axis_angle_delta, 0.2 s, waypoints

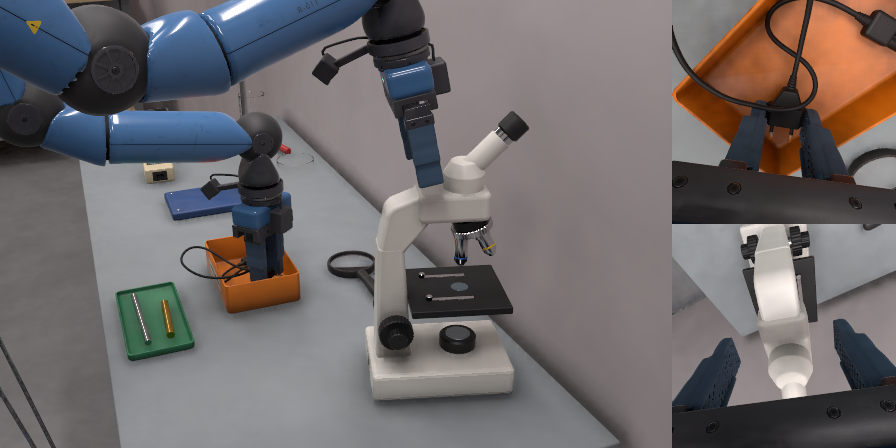R 656 56 1103, 20 -1 -98, 3 100 0, 88. L 456 306 842, 0 0 -100, 59 81 0, 33. Base. Camera 487 -797 1411, 7 91 -41, 100 -9 -3

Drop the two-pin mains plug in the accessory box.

right position: 0.0 0.0 0.0
left position: 0.0 0.0 -0.6; rotation: 0.03 -0.05 -1.00 5.5; gripper: 1.5
base: 0.0 0.0 0.0
